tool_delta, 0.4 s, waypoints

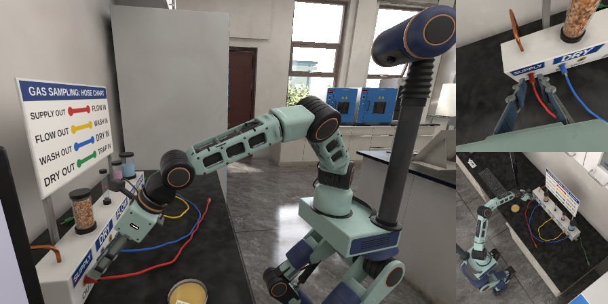R -279 368 406, -62 78 -7, -11 0 99, 32. Base. Camera 456, 0 25 97, 100 -2 0

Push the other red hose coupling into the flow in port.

R487553448484500518500 B500500500
